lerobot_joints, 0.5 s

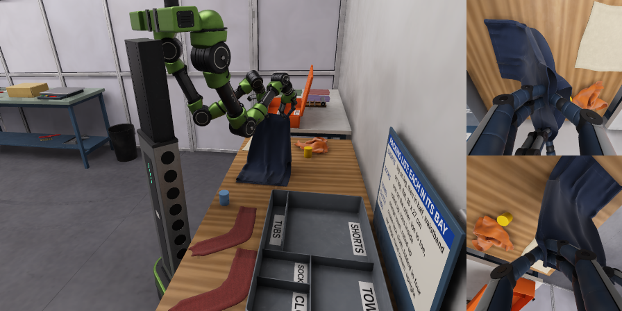R joints -16 22 103 -7 -83 -153, 620 -56 312, 3 20 -98, -99 15 0, 0, tips 0 -9 146, 12 9 146, -12 7 147. L joints -29 15 114 -34 -100 -120, 536 23 311, 13 -16 -98, 76 65 -1, 0, tips 0 12 144, 12 -6 144, -12 -4 146. Torso joints 760. Base. Camera -476 -1319 849, 46 78 -42, 85 -52 -5
{"right_j1.pos": -15.9, "right_j2.pos": 21.7, "right_j3.pos": 103.0, "right_j4.pos": -7.2, "right_j5.pos": -83.5, "right_j6.pos": -153.0, "right_grip.pos": 0, "right_thumb_x.pos": 0.0, "right_thumb_y.pos": -8.9, "right_thumb_z.pos": 145.7, "right_index_x.pos": 11.5, "right_index_y.pos": 9.3, "right_index_z.pos": 146.4, "right_middle_x.pos": -11.5, "right_middle_y.pos": 7.3, "right_middle_z.pos": 147.1, "left_j1.pos": -29.4, "left_j2.pos": 14.6, "left_j3.pos": 113.7, "left_j4.pos": -33.6, "left_j5.pos": -100.1, "left_j6.pos": -120.1, "left_grip.pos": 0, "left_thumb_x.pos": 0.0, "left_thumb_y.pos": 12.4, "left_thumb_z.pos": 144.4, "left_index_x.pos": 11.5, "left_index_y.pos": -6.1, "left_index_z.pos": 144.5, "left_middle_x.pos": -11.5, "left_middle_y.pos": -3.9, "left_middle_z.pos": 145.8, "t1.pos": 759.9, "forward.pos": 0.0, "left.pos": 0.0, "turn_left.pos": 0.0}

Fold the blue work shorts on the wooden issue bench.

{"right_j1.pos": -15.9, "right_j2.pos": 21.2, "right_j3.pos": 102.5, "right_j4.pos": -7.2, "right_j5.pos": -82.4, "right_j6.pos": -152.9, "right_grip.pos": 0, "right_thumb_x.pos": 0.0, "right_thumb_y.pos": 17.8, "right_thumb_z.pos": 130.4, "right_index_x.pos": 11.5, "right_index_y.pos": -10.6, "right_index_z.pos": 137.2, "right_middle_x.pos": -11.5, "right_middle_y.pos": -14.1, "right_middle_z.pos": 135.6, "left_j1.pos": -29.3, "left_j2.pos": 14.1, "left_j3.pos": 113.2, "left_j4.pos": -33.5, "left_j5.pos": -99.2, "left_j6.pos": -119.6, "left_grip.pos": 0, "left_thumb_x.pos": 0.0, "left_thumb_y.pos": -10.4, "left_thumb_z.pos": 132.4, "left_index_x.pos": 11.5, "left_index_y.pos": 8.8, "left_index_z.pos": 137.7, "left_middle_x.pos": -11.5, "left_middle_y.pos": 14.1, "left_middle_z.pos": 136.1, "t1.pos": 787.3, "forward.pos": 0.0, "left.pos": 0.2, "turn_left.pos": 0.0}
